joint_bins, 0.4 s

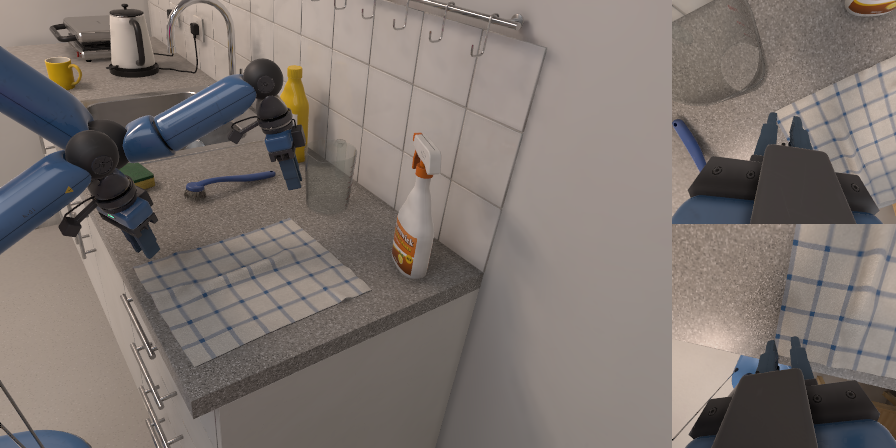R joints -52 29 87 6 -98 -14, 418 249 55, 11 29 -95, 92 -38 -1, 21. L joints 26 40 79 2 -102 -14, 639 483 114, 27 9 -96, 20 -98 -3, 21. Torso joints 709. Camera 879 -470 631, -12 84 -53, 98 19 7

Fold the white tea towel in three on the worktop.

125 125 121 126 139 126 56 132 117 102 139 157 101 56 128
